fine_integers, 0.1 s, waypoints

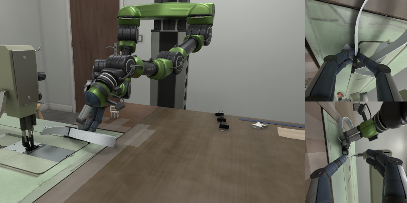R 779 -23 88, 94 32 -11, 10 2 99, 47, tips 0 -33 145, 12 32 146, -12 32 146. L 897 34 26, 28 -28 -92, 96 9 26, 3, tips 0 11 145, 12 -7 146, -12 -12 146. Camera 1416 436 280, -91 -33 -24, -35 94 3
77884,-2324,8766,11131,15303,13887,4716,0,-3255,14526,1151,3171,14622,-1152,3171,14622,89691,3384,2606,18816,19830,-160,334,0,1063,14485,1152,-730,14611,-1151,-1233,14626

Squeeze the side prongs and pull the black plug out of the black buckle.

77895,-2349,8801,11131,15302,13888,4738,0,-3254,14475,1151,3206,14628,-1152,3206,14628,89640,3344,2714,18939,19815,-315,2798,0,2446,14543,1152,-2264,14670,-1151,-2288,14676
